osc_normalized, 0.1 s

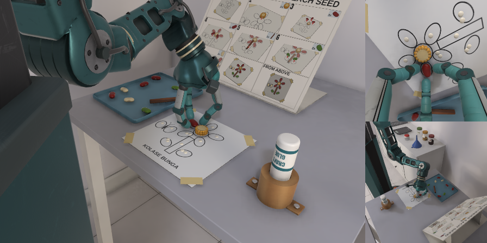R 384 -187 19, 0 0 -100, 16 99 0, 27, tips 0 -21 152, 20 12 152, -18 11 152. Base. Camera -205 -182 366, 85 3 -52, 5 -100 3

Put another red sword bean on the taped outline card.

[0.000, 0.000, 0.049, 0.002, -0.013, 0.000, 0.62, 0.000, 0.000, 0.000, 0.000, 0.000, 0.000, 0.000, 0.000, 0.000, 0.000, 0.000, 0.000]
